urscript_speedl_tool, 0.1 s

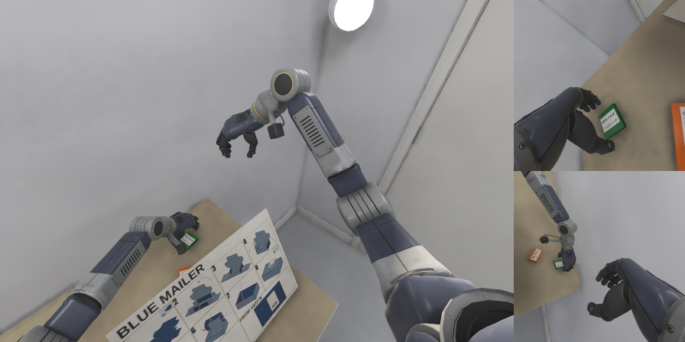R -50 337 501, -3 97 25, -100 -4 3, 45, tips 15 17 125, 21 77 125, 4 77 125, -12 77 122, -27 80 109. L -267 697 480, -20 97 15, -56 1 -83, 75, tips 15 -1 124, 21 -92 126, 4 -90 125, -13 -91 122, -27 -84 110. Base. Camera 1592, 0 63 78, 100 0 0

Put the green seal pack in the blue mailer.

speedl(in_tool([0.000, 0.000, 0.000, 0.00, 0.00, 0.00]), a=5) # right
rq_move(136) # right
set_thumb([0.000, 0.000, 0.000]) # right
set_index([0.000, 0.000, 0.000]) # right
set_middle([0.000, 0.000, 0.000]) # right
set_ring([0.000, 0.000, 0.000]) # right
set_little([0.000, 0.000, 0.000]) # right
speedl(in_tool([0.013, -0.001, 0.059, 0.00, 0.00, 0.00]), a=5) # left
rq_move(109) # left
set_thumb([0.000, -0.035, -0.001]) # left
set_index([0.000, 0.034, -0.002]) # left
set_middle([0.000, 0.031, 0.000]) # left
set_ring([0.000, 0.032, 0.000]) # left
set_little([0.000, 0.000, 0.000]) # left
set_base([0.000, 0.000, 0.00])
